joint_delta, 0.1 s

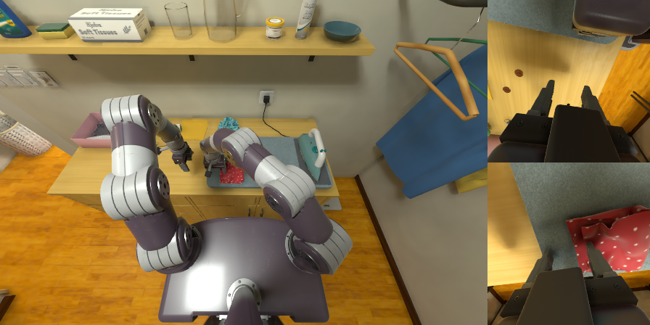R joints -42 56 21 62 -1 41 40, 436 141 927, 0 -1 -100, 4 -100 1, 67. L joints 14 29 30 91 0 29 -105, 445 284 986, 0 0 -100, -100 1 0, 54. Torso joints 816. Base. Head 0 57. Camera 12 2 1678, 54 0 -84, 0 -100 0

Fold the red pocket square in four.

R501459515537511483486499 L500499500501500500500500
